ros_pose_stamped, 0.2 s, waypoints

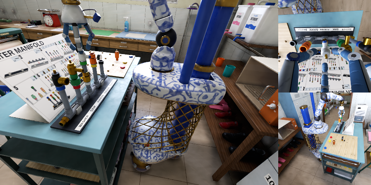R 414 256 1066, -1 1 -100, 54 84 1, 48, tips 0 -32 147, 28 15 147, -27 17 146. Base. Camera 99 754 1235, 9 -81 -58, -99 -16 6
pose: {position: {x: 0.4143, y: 0.2560, z: 1.0660}, orientation: {x: -0.284, y: -0.959, z: -0.005, w: 0.005}}
gripper: {position: 0.0475}
thumb: {thumb_x: 0.0000, thumb_y: -0.0316, thumb_z: 0.1465}
index: {index_x: 0.0284, index_y: 0.0150, index_z: 0.1468}
middle: {middle_x: -0.0269, middle_y: 0.0165, middle_z: 0.1463}
base: {forward: 0.0000, left: 0.0000, turn_left: 0.000}

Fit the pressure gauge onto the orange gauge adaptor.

pose: {position: {x: 0.4144, y: 0.2566, z: 1.0871}, orientation: {x: -0.275, y: -0.961, z: -0.005, w: 0.005}}
gripper: {position: 0.0477}
thumb: {thumb_x: 0.0000, thumb_y: -0.0319, thumb_z: 0.1466}
index: {index_x: 0.0279, index_y: 0.0154, index_z: 0.1468}
middle: {middle_x: -0.0265, middle_y: 0.0170, middle_z: 0.1469}
